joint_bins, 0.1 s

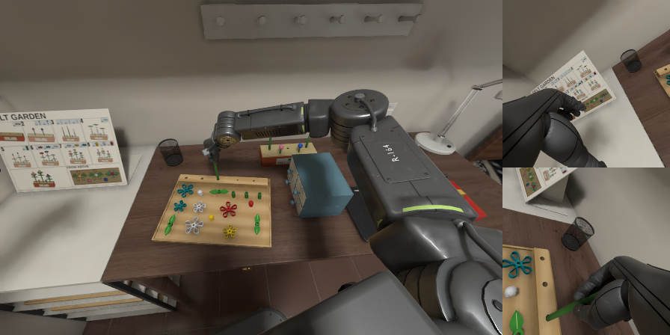R joints 96 30 -109 88 66 -46 51, 618 -72 145, 0 0 -100, 93 36 0, 2, tips 13 30 104, 20 45 106, 6 44 105, -8 34 49, -17 33 45. L joints 156 77 -132 119 88 -74 40, 459 337 353, 0 0 -100, -100 0 0, 81, tips 13 10 103, 18 -89 104, 3 -90 105, -11 -90 102, -24 -88 86. Torso joints 671. Base. Head -21 46. Camera 129 -27 593, 65 -25 -72, -35 -93 0

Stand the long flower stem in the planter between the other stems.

130 129 129 129 131 126 126 0 128 128 128 128 128 128 128 128 128 128 128 128 128 128 128 128 128 128 128 128 128 128 255 128 128 128 128 128 128 128 128 128 128 128 128 128 128 128 128 128 128 128 128 128
